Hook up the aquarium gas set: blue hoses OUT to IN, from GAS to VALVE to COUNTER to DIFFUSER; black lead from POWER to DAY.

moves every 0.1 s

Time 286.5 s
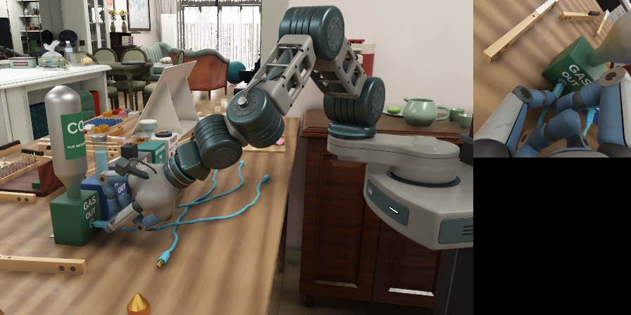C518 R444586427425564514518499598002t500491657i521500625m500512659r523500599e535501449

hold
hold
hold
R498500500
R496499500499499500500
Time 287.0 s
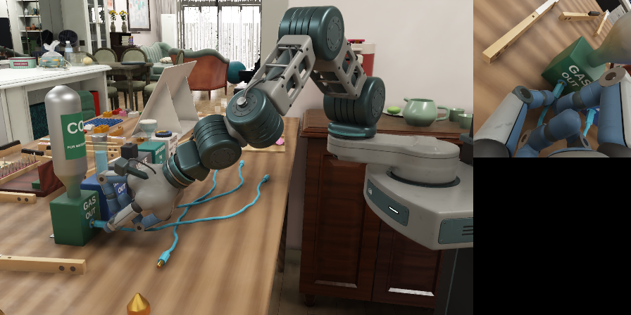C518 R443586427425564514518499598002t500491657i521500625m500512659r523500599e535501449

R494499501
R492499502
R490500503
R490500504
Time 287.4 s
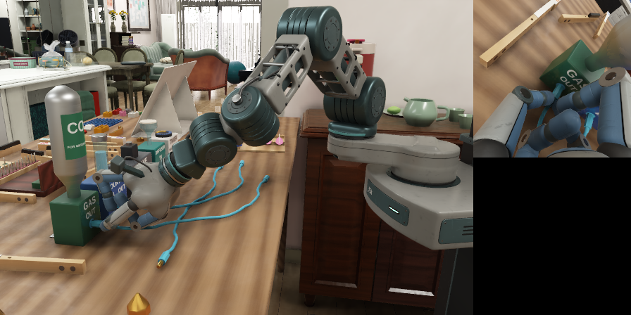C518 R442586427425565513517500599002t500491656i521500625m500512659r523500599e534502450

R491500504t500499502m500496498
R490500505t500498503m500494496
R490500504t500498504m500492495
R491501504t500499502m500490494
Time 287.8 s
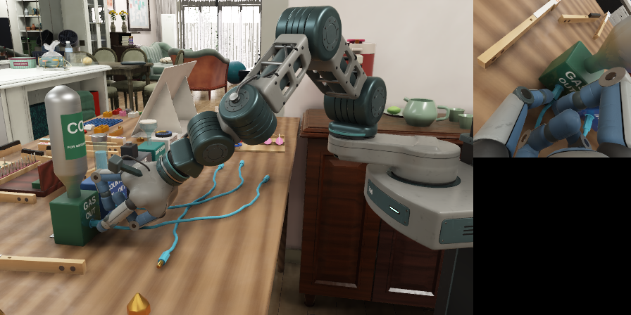C518 R441586427425565513517500599007t500487660i521500625m500513658r523500599e533502451

Rt500504499m500488494
Rt500510493m500489496
hold
hold
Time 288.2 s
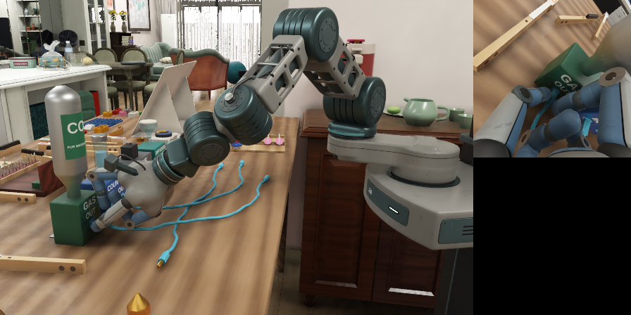C518 R439585428424564513517500598007t500485660i521500625m500511658r523500599e533502451

hold
R500501501
R500501501
R501501501
hold
R501501500
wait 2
Rt500496500m500506500
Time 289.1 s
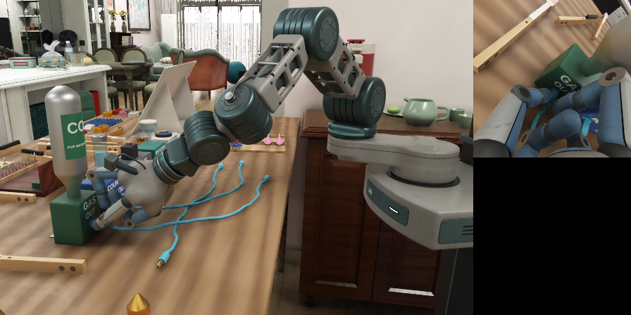C518 R439585428424564513517501598006t500487659i521500625m500512659r523500599e533502451

Rt500494500
Rt500493500m500506500
Rt500496500m500506500
Rt500503500m500506500
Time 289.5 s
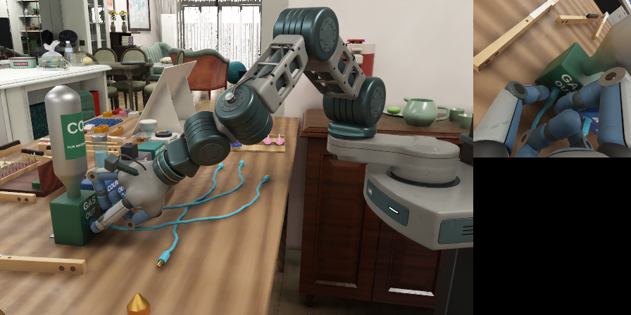C518 R439585428424564513517500599020t500480658i521500625m500518659r523500599e533502451

Rt500505499m500506500
Rt500505499m500504499
hold
Rt500503499
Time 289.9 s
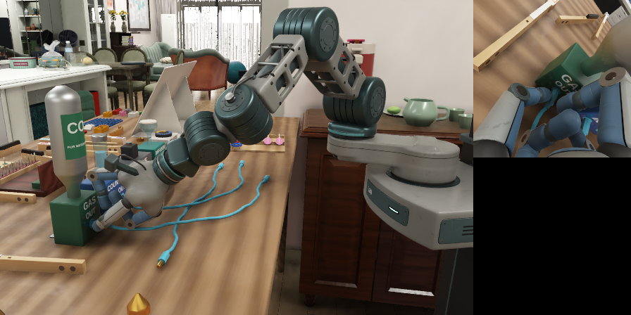C518 R439585428424564513517500599020t500485658i521500625m500524658r523500599e533502451

Rt500504499
R500500501t500505499
Rt500505499
hold
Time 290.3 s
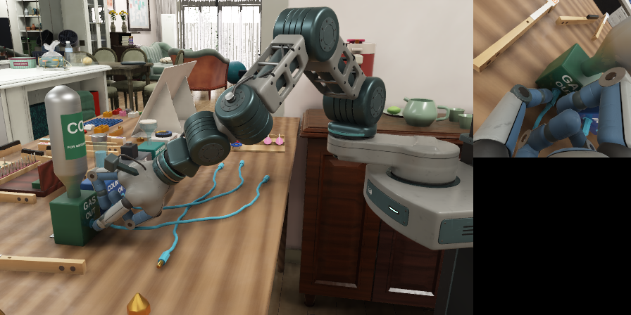C518 R439585428424564513517500599018t500488658i521500625m500524658r523500599e533502451

Rt500503499
R500501501500500500500t500502498
R502501501t500500498
R504502500t500499498
R507503499500501501500t500498499
R507504499t500499500
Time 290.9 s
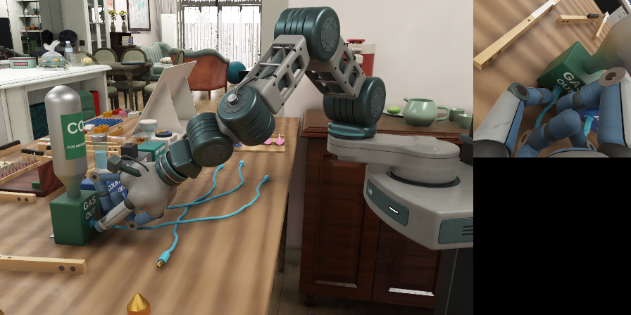C518 R440586428424564513517501598020t500485656i521500625m500524658r523500599e534502450

R506503499501500501500t500500501
R503502500t500501501
hold
hold
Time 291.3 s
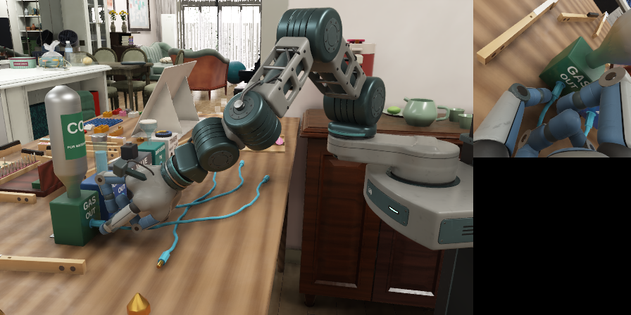C518 R442587428424563514517500598019t500486657i521500625m500524658r523500599e534502450

hold
Rt500504500m500494500
hold
Rt500504500m500494500
Rt500505499m500494500
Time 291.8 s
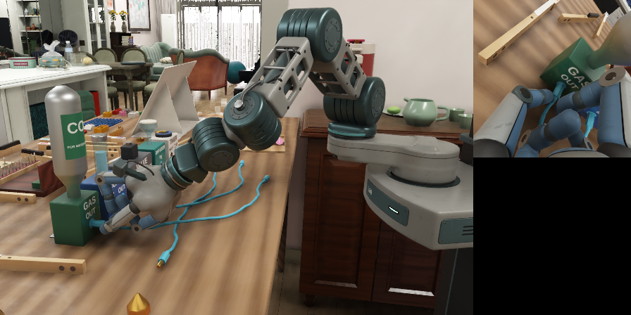C518 R442587427423563513517500598010t500489658i521500625m500518658r523500599e534502450

Rt500506499m500494500
Rt500507498m500494500
Rm500494499
Rt500506496m500493499
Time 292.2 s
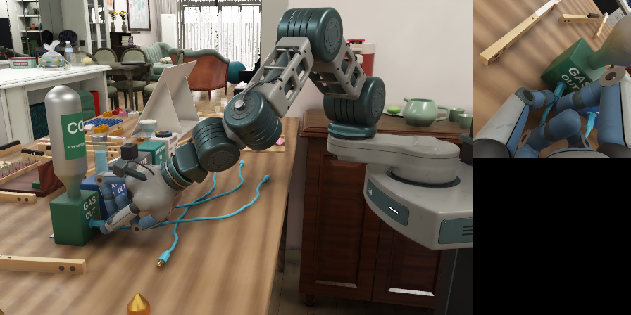C518 R442587427423563513517500599004t500491659i521500625m500514659r523500599e534502449

Rt500505495m500493499
Rt500504495m500492498
Rt500504495m500490496
Rt500506495m500488494
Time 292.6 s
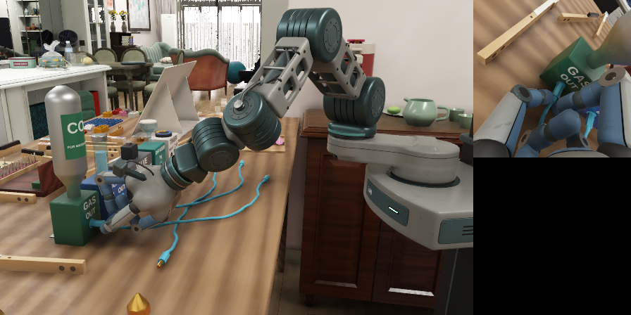C518 R442587428424563514518500598003t500489657i521500625m500511659r523500599e534502450

Rt500508496
hold
hold
R498499501
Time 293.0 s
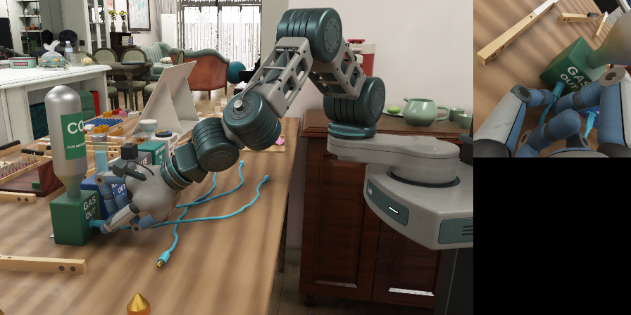C518 R442587428424563514517500598002t500489657i521500625m500510659r523500599e534502450

R496499501
R494498502
R492498504t500503501m500499498
R491498505500501501500t500504502m500500498
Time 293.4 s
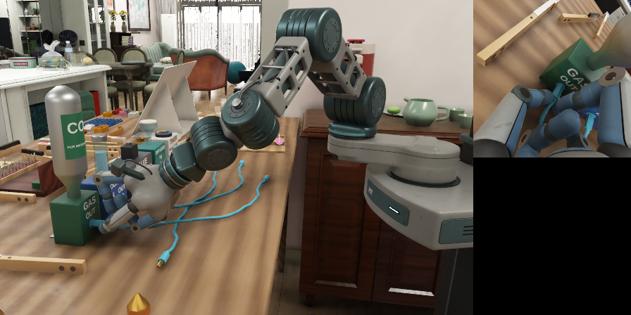C518 R441587427424564513517500599004t500489658i521500625m500512658r523500599e534502450

R491499505t500507501
Rm500495497
R492499508t500504498m500490495
Rt500502496m500489496
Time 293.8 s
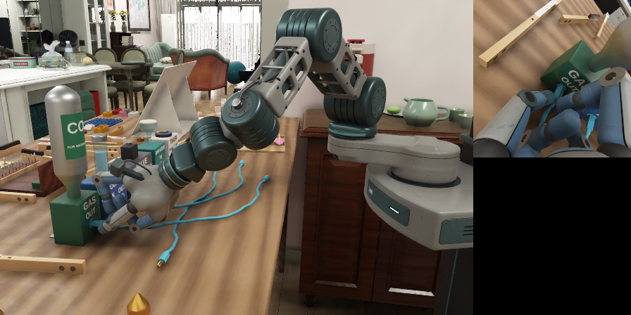C518 R441587427424563513517500599003t500492659i521500625m500514658r523500599e534502449

hold
hold
R493499506
R494499505
R496499502
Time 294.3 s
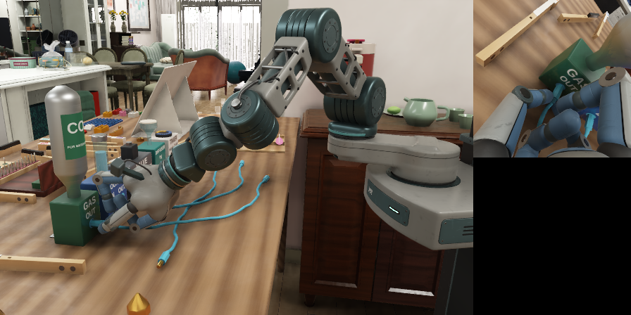C518 R441587427424563514517500598003t500489658i521500625m500511658r523500599e534502450

R499499501500500500500
R500499500
R500500500t500502499m500497499
Rt500504499m500496498
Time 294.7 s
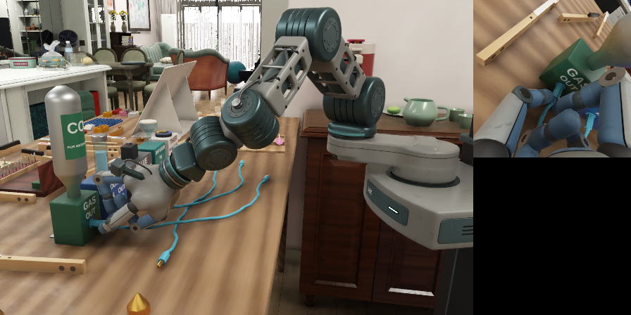C518 R441587427424564514517500598004t500489658i521500625m500512658r523500599e534502450

R500500500t500506498m500494497
Rt500507497m500492496
Rt500508496m500489495
Rt500509496m500487494
Rt500499497m500506500
Rt500494498
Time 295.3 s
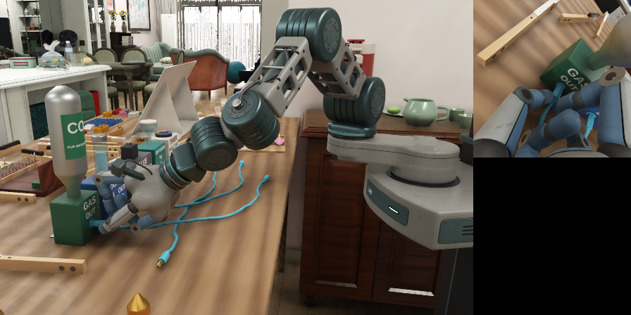C518 R442587427424563514517500598004t500489658i521500625m500512659r523500599e534502449

Rt500492499m500506500
Rt500493501m500506500
R500500500t500499501m500506500
Rt500503501m500506500
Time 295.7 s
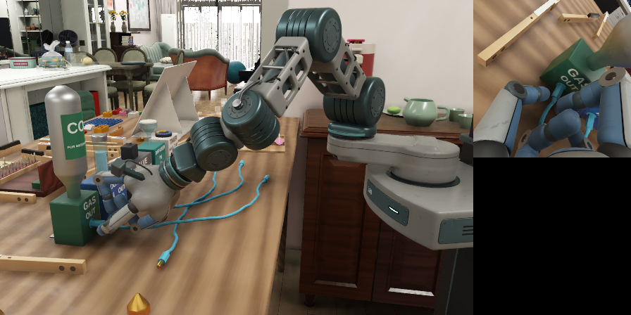C518 R442587427424563514517500598019t500482657i521500625m500520658r523500599e534502449

Rt500504500m500504499
Rt500503500
hold
hold
R501498500
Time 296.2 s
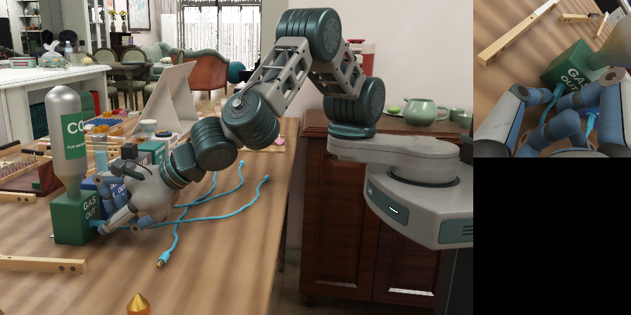C518 R442587427424563514517500598019t500486657i521500625m500524657r523500599e534502449

R503496500
R507492499500498500500
R511488499500497500500
R515484498500493499500
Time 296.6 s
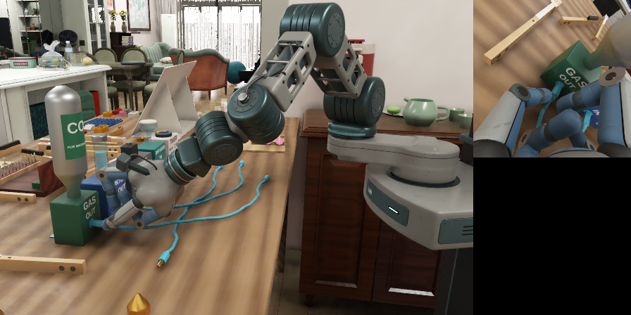C518 R444584427424563512515500599019t500486657i521500625m500524657r523500599e536499451

R516484497500489499500
R515487498500486499500
R514492498501483498500
R513495498501481498500
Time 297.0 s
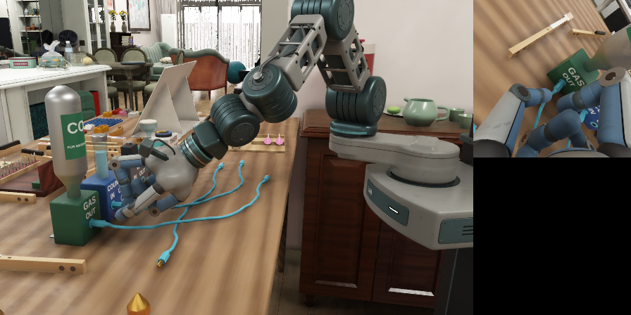C518 R451578425424564497496499600019t500486657i521500625m500524657r523500599e542492461

R511498499500481498500
R510499499500481498500
R510500498500480498500
R510499498500480499500
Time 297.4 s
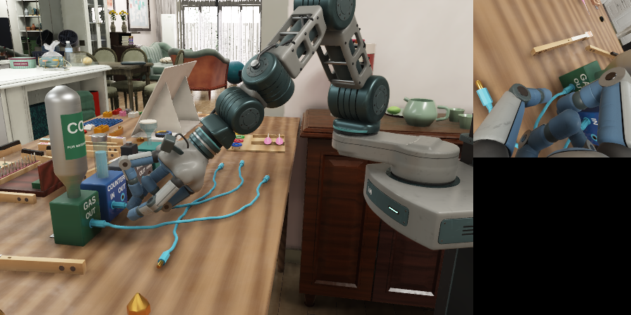C518 R456578424429566477468498595019t500486657i521500625m500524657r523500599e544488471

R510499499500481498500e503497526
R510499499500481498500e501501525
R510500498500480498500
R509499498500480498500
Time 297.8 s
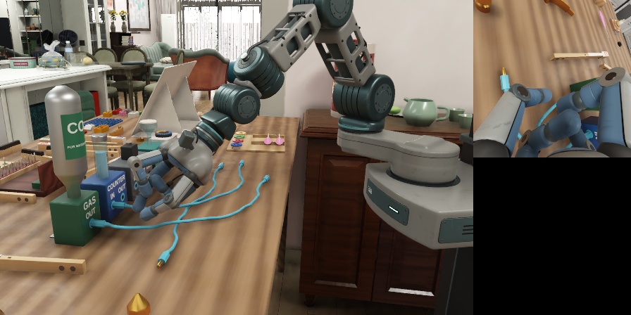C518 R460577423439568459443498582019t500486657i521500625m500524657r523500599e545487481

R509500498500480498500
R509499498500480498500
R509500499500480498500
R509500498500480498500
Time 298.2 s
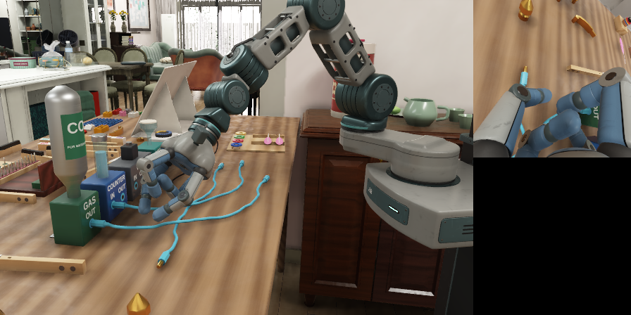C518 R465577422454569444422499563019t500486657i521500625m500524657r523500599e542488488

R509500498501480498500
R509500498500481499500
R509501497500481498500
R507504496500481498500
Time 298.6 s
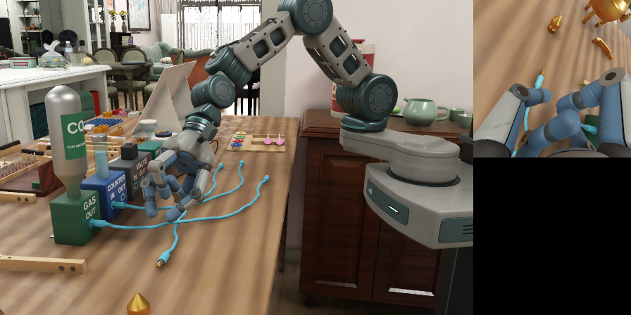C518 R469577420472570435408500539019t500486657i521500625m500524657r523500599e537491491

R505507494501482498500
R503510494500485499500
R502511495500488499500
R500509497500492499500
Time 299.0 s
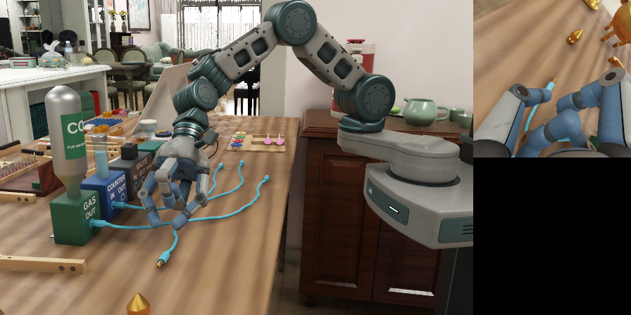C518 R471581418489571431402502518019t500486657i521500625m500524657r523500599e529497491

R499506497500496499500
R500502498500498500500
hold
R500500500
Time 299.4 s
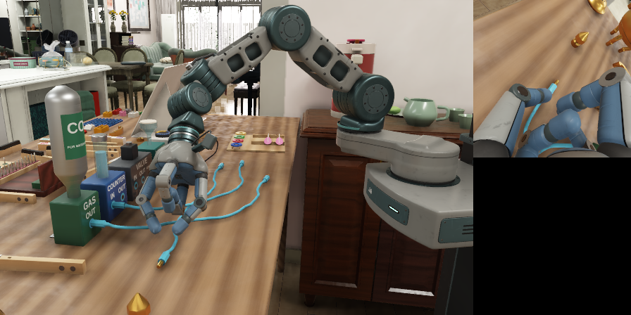C518 R471583417492571430401502513019t500486657i521500625m500524657r523500599e527499490

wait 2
R500501499
R500502497500501500500
R500505494
R500507491500502500500
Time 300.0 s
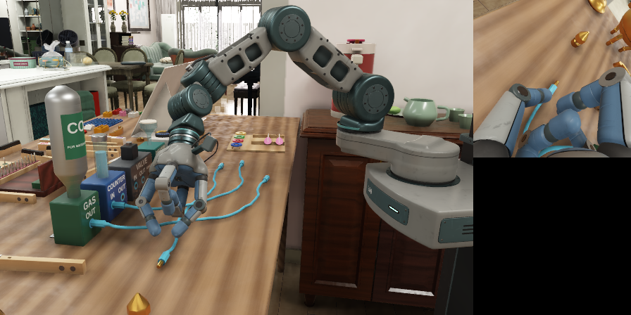C518 R471584416492571431401502514019t500486657i521500625m500524657r523500599e526499489

R499510489
R500512489500502500500
R499513491
R500511493
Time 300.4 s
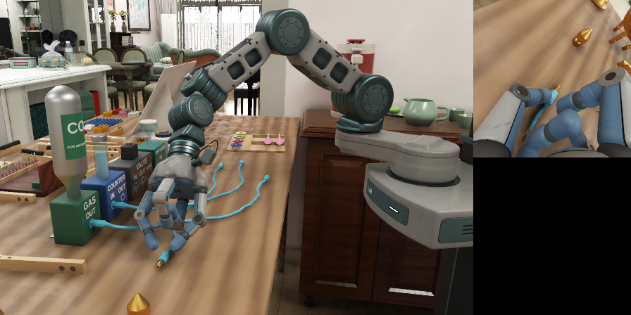C518 R471588412490571431401502517019t500486657i521500625m500524657r523500599e525501486

R499508495
R500506498
R500504500
hold
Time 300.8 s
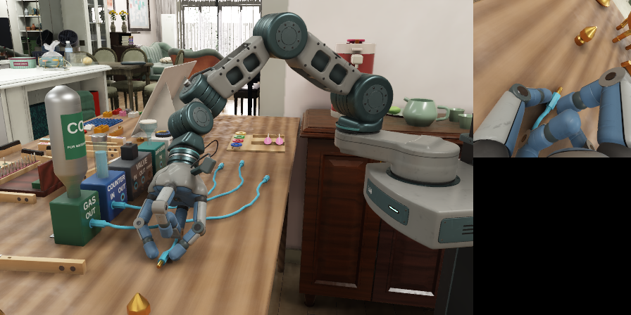C518 R471591410490571431401502517019t500486657i521500625m500524657r523500599e524503485

hold
hold
Rm500494501
hold
Rm500494500
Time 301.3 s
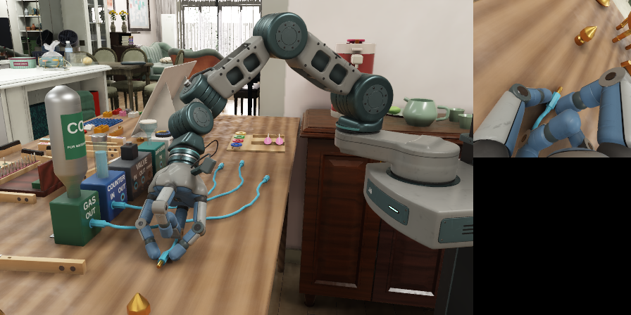C518 R471591410490571431401502517015t500486657i521500625m500520658r523500599e524503485

Rm500494500
Rm500494500
Rm500494500
Rm500493499
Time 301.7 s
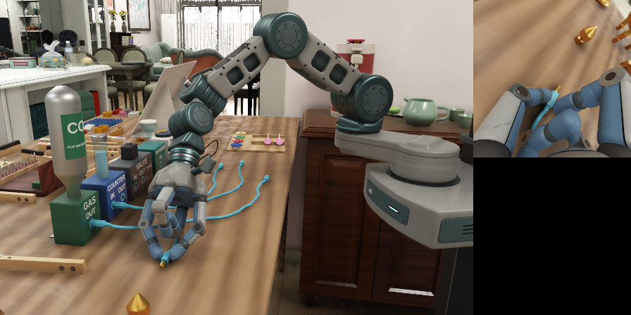C518 R471591411490571431401502517010t500486658i521500625m500514659r523500599e524503485

Rm500492497
Rt500501500m500492496
Rt500502499m500497497
Rt500504499m500501499
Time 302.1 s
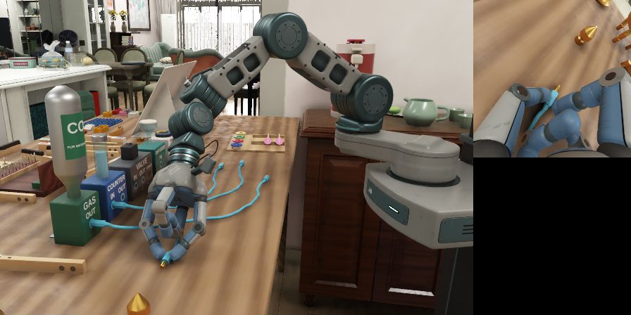C518 R471591410490571431401502517009t500485658i521500625m500513658r523500599e524503485

Rt500506498m500504499
Rt500506497m500504499
hold
R502500499t500501498m500498499
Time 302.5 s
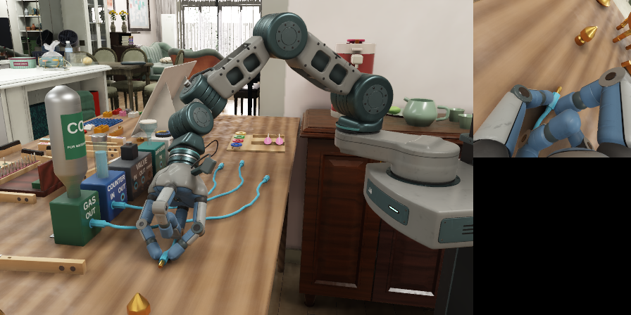C518 R471591410490571431401502517009t500490656i521500625m500518657r523500599e524503485

R506500498500498501500
R513500497500495501500
R520500496500493500500
R527500494500491500500e508498500
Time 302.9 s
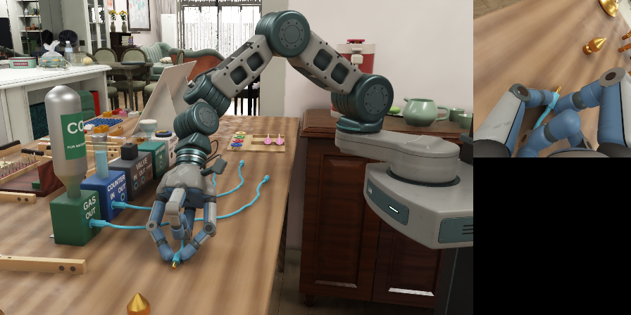C518 R477591409494571430400501509009t500489655i521500625m500517657r523500599e525502484

R532500493500490500500e510499500
R534500494500490500500
R533500495500491499500
R533500498500492499500
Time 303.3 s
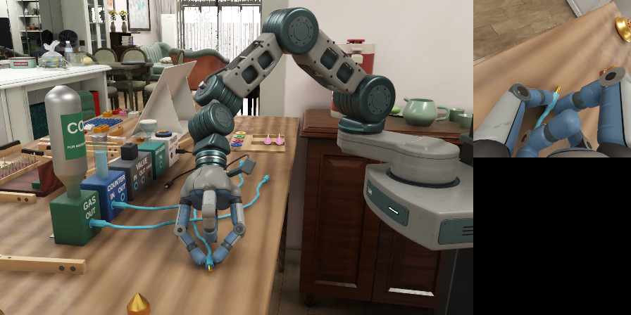C518 R492591407504571430400501496009t500489655i521500625m500517657r523500599e529500484

R533500500500493500500
R532500503500495500500
R531500503500496500500
R530500503500496499500
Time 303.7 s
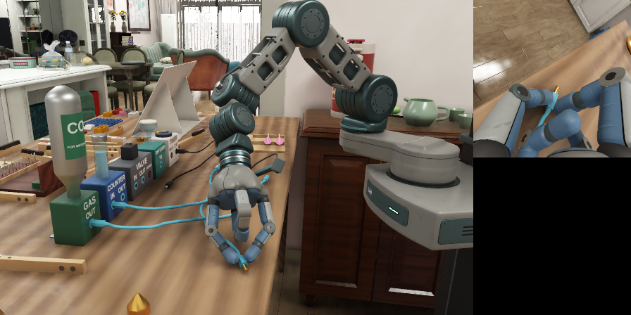C518 R505591408508571430401501489009t500489655i521500625m500517657r523500599e535496485

R528500503500496499500
R523501503500496500500t500495504m500495500
R518500502t500492506m500494500
R511500501t500492506m500494500
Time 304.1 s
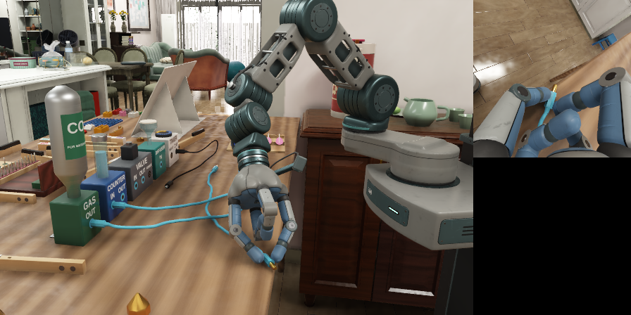C518 R514591409511571431401501485012t500482660i521500625m500513658r523500599e539494486

R505500500500499499500m500494499
Rt500502499
Rt500508495m500499499
Rt500507495m500503499
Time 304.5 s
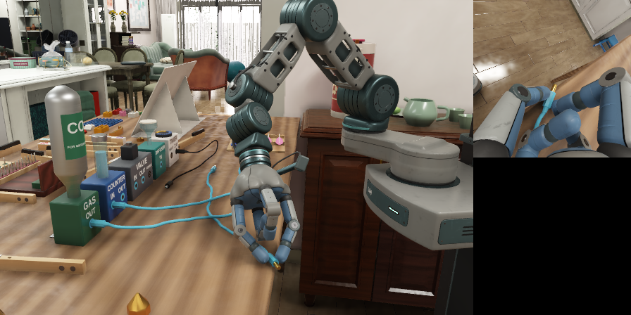C518 R515591409513571431401502484009t500484659i521500625m500512658r523500599e539494486

Rt500507494m500506500
Rt500507494m500506500
Rt500506495m500506500
Rt500503498m500506500
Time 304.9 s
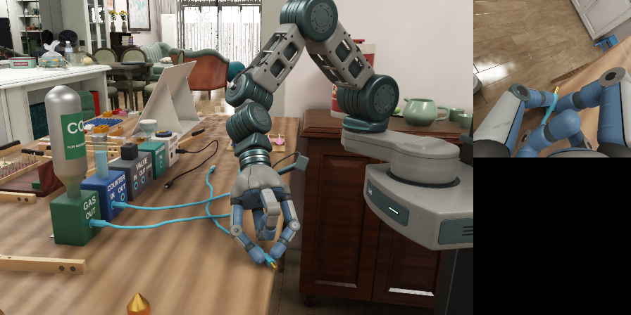C518 R515591409513571431401502484009t500491653i521500625m500520658r523500599e539494486

Rt500498503m500505500
Rt500495505m500502500
Rm500499500
Rm500499500
hold
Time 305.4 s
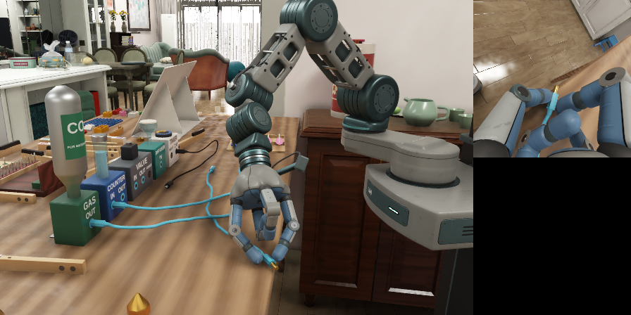C518 R515591409513571431401502484016t500487658i521500625m500522658r523500599e539494486

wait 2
R501500501500499502500m500500499
R501501501499498504500
R502501501498496507500
R503501502497494510500
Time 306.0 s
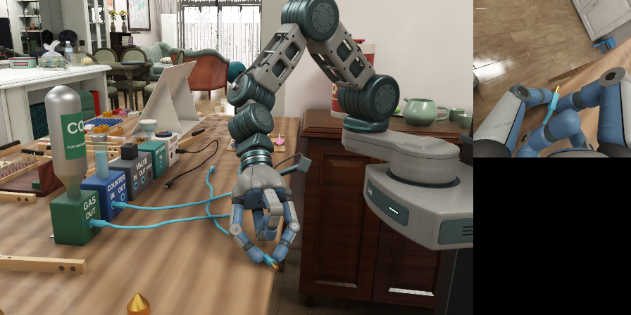C518 R515592409511571430402496481016t500487658i521500625m500522657r523500599e540494486

R504501502496492513500
R503501503496491514500
R503502502496491514500
R502502502496491514500e506505506
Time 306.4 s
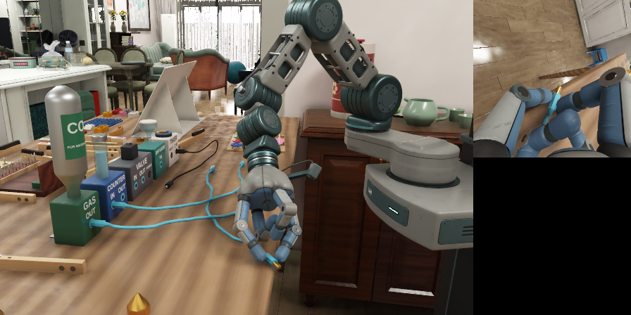C518 R516592410506568427408476470016t500487658i521500625m500522657r523500599e542494488

R503502502496491513500
R503501502496492512500
R501501501497495508500
R501501501499497505500
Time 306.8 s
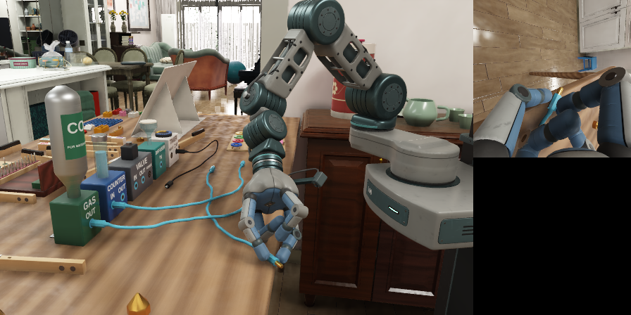C518 R517593411503565424417459462016t500487658i521500625m500522657r523500599e544495489

hold
hold
hold
Rm500494500
